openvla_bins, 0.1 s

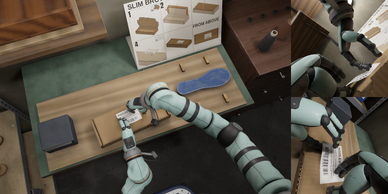R -30 58 971, 12 39 91, -96 -19 20, 27, tips 13 18 104, 18 58 105, 4 59 104. L -84 102 944, -32 -49 81, 22 80 56, 19, tips 14 -22 104, 18 -53 106, 4 -54 105. Base. Camera 993, 0 -37 -93

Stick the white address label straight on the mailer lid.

128 128 128 128 128 128 112 128 128 128 128 128 128 128 129 129 126 130 127 128 128 128 66 128 128 128 128 128 128 128 128 128 128 128 128
